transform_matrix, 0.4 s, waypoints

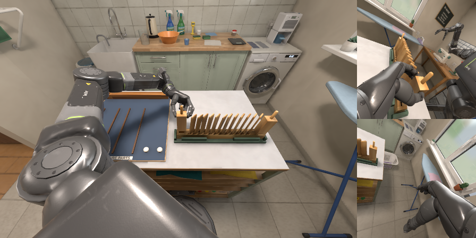R 317 -439 1193, 0 0 -100, 100 0 0, 96, tips 15 -12 123, 21 106 124, 4 106 125, -13 107 122, -28 104 102. L 367 252 1023, -77 -54 -34, -57 82 0, 38, tips 15 -19 124, 24 -73 125, 6 -73 125, -10 -43 56, -22 -42 51. Base. Head 36 48. Camera 64 46 1413, 53 39 -75, 59 -81 -1
right matrix: 0.000 1.000 0.000 0.317 1.000 0.000 0.001 -0.439 0.001 0.000 -1.000 1.193; gripper: 0.096; thumb: 0.015 -0.012 0.123; index: 0.021 0.106 0.124; middle: 0.004 0.106 0.125; ring: -0.013 0.107 0.122; little: -0.028 0.104 0.102
left matrix: -0.280 -0.575 -0.769 0.367 -0.201 0.818 -0.538 0.252 0.939 0.004 -0.345 1.023; gripper: 0.038; thumb: 0.015 -0.019 0.124; index: 0.024 -0.073 0.125; middle: 0.006 -0.073 0.125; ring: -0.010 -0.043 0.056; little: -0.022 -0.042 0.051
base: 0.000 0.000 0.000
head: 0.627 0.837

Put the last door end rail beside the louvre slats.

right matrix: 0.000 1.000 0.000 0.316 1.000 0.000 0.001 -0.439 0.001 0.000 -1.000 1.193
left matrix: -0.286 -0.573 -0.768 0.367 -0.195 0.819 -0.539 0.251 0.938 -0.004 -0.346 1.008; gripper: 0.025; thumb: 0.017 -0.042 0.118; index: 0.023 -0.060 0.123; middle: 0.005 -0.061 0.121; ring: -0.011 -0.043 0.056; little: -0.021 -0.041 0.052
base: -0.001 0.000 0.000
head: 0.645 0.837
